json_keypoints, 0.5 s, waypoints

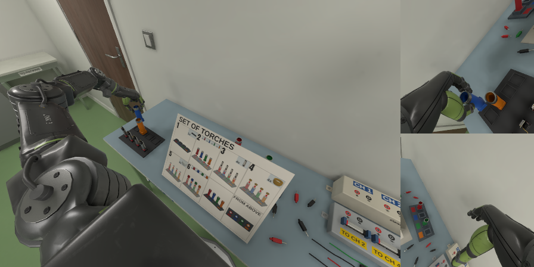R 488 -129 532, -1 -1 -100, 86 50 -1, 96, tips 15 -12 123, 21 106 124, 4 106 125, -13 107 122, -28 104 102. L 364 700 141, 0 1 -100, -94 33 0, 21, tips 14 -30 123, 24 -65 125, 6 -67 125, -10 -43 56, -22 -42 51. Base. Head 38 47. Camera 84 53 620, 54 42 -73, 62 -79 0
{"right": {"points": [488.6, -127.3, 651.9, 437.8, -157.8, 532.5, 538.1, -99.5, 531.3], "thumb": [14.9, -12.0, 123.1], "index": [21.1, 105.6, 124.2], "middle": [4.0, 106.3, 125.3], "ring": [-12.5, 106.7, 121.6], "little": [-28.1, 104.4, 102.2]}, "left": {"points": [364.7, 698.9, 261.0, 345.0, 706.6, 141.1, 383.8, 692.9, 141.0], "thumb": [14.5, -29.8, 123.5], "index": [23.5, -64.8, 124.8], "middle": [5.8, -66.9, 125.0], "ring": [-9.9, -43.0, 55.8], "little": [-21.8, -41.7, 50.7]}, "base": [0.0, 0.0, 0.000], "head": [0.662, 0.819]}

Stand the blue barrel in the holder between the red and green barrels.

{"right": {"points": [489.2, -128.1, 651.7, 438.3, -158.4, 532.3, 538.6, -100.1, 531.1]}, "left": {"points": [416.7, 577.2, 295.8, 407.0, 587.2, 175.9, 426.2, 569.7, 175.7], "thumb": [15.5, -48.7, 117.5], "index": [22.5, -56.9, 122.6], "middle": [5.8, -54.9, 120.0], "ring": [-10.0, -43.3, 55.7], "little": [-21.1, -40.8, 51.5]}}
